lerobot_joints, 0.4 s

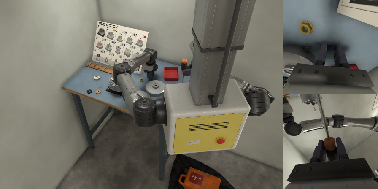R joints 41 37 -46 114 121 -41 -56, 454 -27 1008, -2 100 0, -100 -2 0, 31. L joints 80 20 -94 59 86 -79 -80, 660 152 823, 0 0 -100, 87 -50 0, 24. Torso joints 272. Base. Camera -668 272 1922, 72 -3 -69, -8 -100 -4
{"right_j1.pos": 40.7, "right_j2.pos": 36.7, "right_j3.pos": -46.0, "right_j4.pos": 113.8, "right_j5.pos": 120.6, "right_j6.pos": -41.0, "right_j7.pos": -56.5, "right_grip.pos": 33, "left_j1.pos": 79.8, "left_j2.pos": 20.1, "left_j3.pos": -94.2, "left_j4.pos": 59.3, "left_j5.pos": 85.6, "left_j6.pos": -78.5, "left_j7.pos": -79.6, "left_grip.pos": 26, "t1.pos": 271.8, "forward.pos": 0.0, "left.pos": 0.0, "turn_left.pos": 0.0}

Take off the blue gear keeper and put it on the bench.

{"right_j1.pos": 40.8, "right_j2.pos": 36.7, "right_j3.pos": -46.0, "right_j4.pos": 113.8, "right_j5.pos": 120.5, "right_j6.pos": -40.9, "right_j7.pos": -56.4, "right_grip.pos": 27, "left_j1.pos": 85.0, "left_j2.pos": 26.7, "left_j3.pos": -92.1, "left_j4.pos": 69.9, "left_j5.pos": 87.3, "left_j6.pos": -84.4, "left_j7.pos": -78.0, "left_grip.pos": 26, "t1.pos": 271.5, "forward.pos": -0.1, "left.pos": 0.0, "turn_left.pos": 0.0}
